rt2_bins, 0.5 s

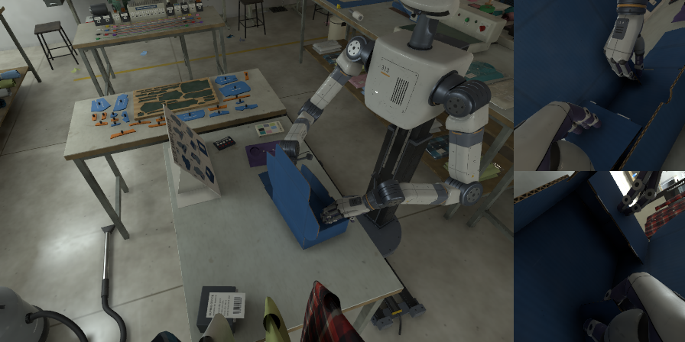R 553 -45 809, 31 -8 -95, 23 97 0, 0, tips 23 45 122, 20 56 125, 3 45 121, -12 46 119, -23 50 108. L 464 163 859, 18 -13 -97, -80 56 -22, 96, tips 16 12 123, 22 -98 126, 4 -107 125, -13 -106 122, -28 -102 104. Base. Camera 1050 594 1799, -35 -61 -71, -85 52 -4

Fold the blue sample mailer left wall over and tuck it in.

0 128 128 128 128 128 128 255 128 128 128 128 128 128 128 128 128 128 128 128 128 128 128 131 134 128 145 148 67 24 128 119 130 127 127 127 127 130 128 128 131 128 129 130 129 128 128 128
